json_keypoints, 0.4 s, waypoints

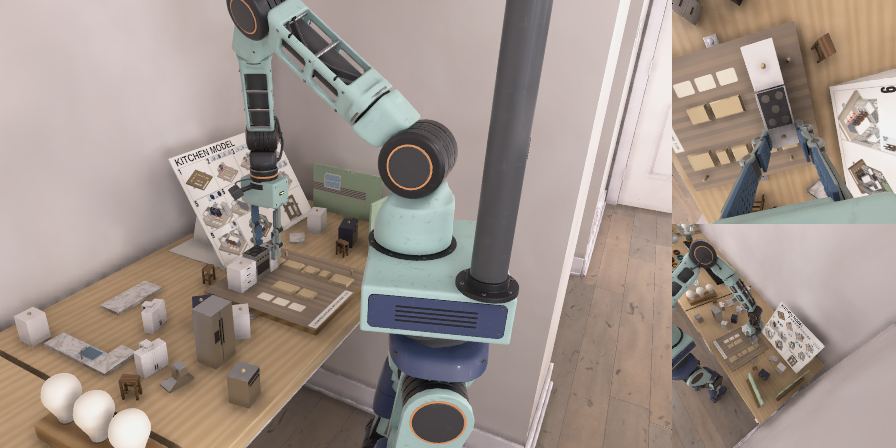R 373 -296 69, 0 0 -100, 93 -36 0, 39. Base. Camera 42 830 662, 13 -90 -41, -99 -15 1
{"arm": {"points": [372.7, -296.4, 189.2, 345.3, -285.8, 69.2, 400.5, -307.0, 69.2]}, "base": [0.0, 0.0, 0.000]}

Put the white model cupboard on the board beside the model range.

{"arm": {"points": [372.7, -296.4, 189.2, 335.4, -282.2, 69.1, 410.4, -310.7, 69.2]}, "base": [0.1, 0.1, 0.000]}
